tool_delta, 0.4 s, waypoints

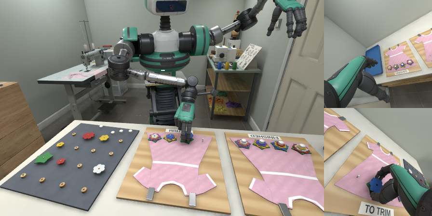R 98 423 576, -1 100 -2, -33 -2 -94, 44, tips 15 17 124, 24 75 125, 6 76 125, -10 42 56, -22 42 51. L 462 43 702, 0 100 0, -13 0 99, 96, tips 15 12 123, 21 -106 124, 4 -106 125, -13 -107 122, -28 -104 102. Base. Camera 1264, -1 45 89, 100 3 0

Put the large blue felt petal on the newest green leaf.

R496501506500500500485t500512498i499494499m500494499r499500501l500500500 L500500499500500500500 B500500500
